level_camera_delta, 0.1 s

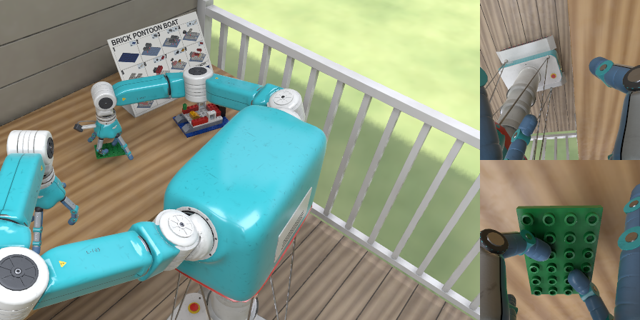R -326 1057 1134, 0 100 1, 42 0 91, 27, tips 0 -20 111, 81 0 120, 0 20 111, -81 0 120. L -337 833 652, 0 100 0, -100 0 1, 73, tips 0 43 123, 94 0 111, 0 -43 123, -93 0 111. Base. Camera 1134, 7 68 73, 99 -10 0

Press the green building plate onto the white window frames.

R529471528500519500485t500504498i504500497m500493497r500500499 L500500500500500500499t500499500i503500497m500500499r497500497 B500500500
